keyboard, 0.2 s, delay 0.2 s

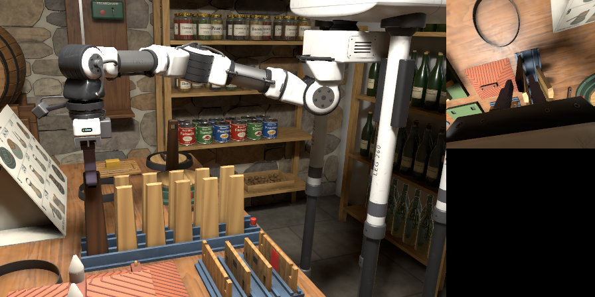R -264 290 773, 0 100 0, -31 0 95, 32. Base. Camera 502, 0 29 96, 100 -2 0

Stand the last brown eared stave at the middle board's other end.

> f1 x32
